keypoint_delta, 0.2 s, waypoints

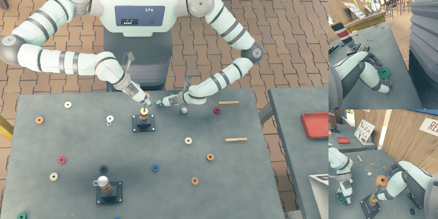R 20 888 471, 38 88 27, 58 0 -82, 17, tips 13 19 91, 14 58 92, 5 38 53. L 108 1139 592, -20 88 42, 90 0 43, 26, tips 13 -13 90, 13 -66 91, 5 -37 63. Base. Camera 1142, 9 90 43, 100 -10 0

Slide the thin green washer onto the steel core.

R500516500509500488491500513t499504498i501492497m500500500 L500505501496500499504500502t500499500i500501500m500500500 B500500500
